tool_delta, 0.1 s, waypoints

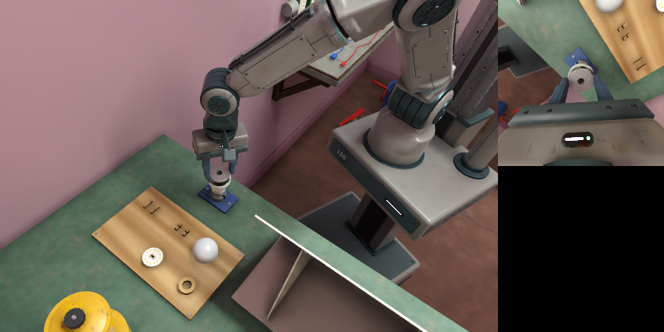R -14 630 530, 1 100 0, -95 1 -31, 49. Camera 738, 6 75 66, 100 -9 0

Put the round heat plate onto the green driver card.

R500501504500500500484
